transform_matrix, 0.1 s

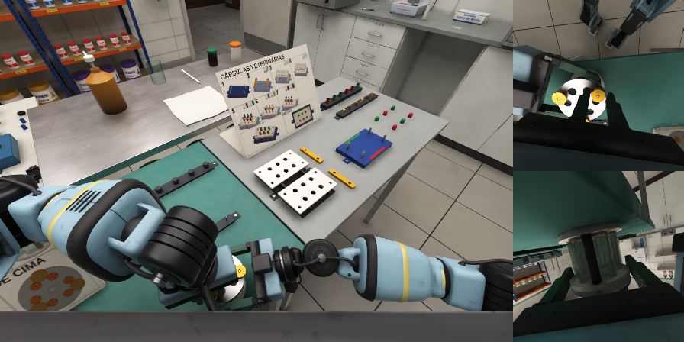R 272 72 61, -13 96 -25, -99 -14 0, 93. L 236 88 101, 1 -1 -100, -36 93 -1, 29. Base. Head 0 47. Camera 120 0 562, 68 0 -73, 0 -100 0
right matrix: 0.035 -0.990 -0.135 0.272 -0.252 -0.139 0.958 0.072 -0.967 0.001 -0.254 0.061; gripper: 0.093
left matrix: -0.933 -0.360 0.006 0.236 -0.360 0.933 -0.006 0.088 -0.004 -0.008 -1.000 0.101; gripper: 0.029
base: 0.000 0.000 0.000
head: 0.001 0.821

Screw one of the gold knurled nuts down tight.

right matrix: 0.035 -0.990 -0.138 0.272 -0.251 -0.142 0.958 0.072 -0.967 0.001 -0.253 0.061; gripper: 0.084
left matrix: -0.933 -0.359 0.006 0.236 -0.359 0.933 -0.006 0.088 -0.004 -0.008 -1.000 0.102; gripper: 0.000
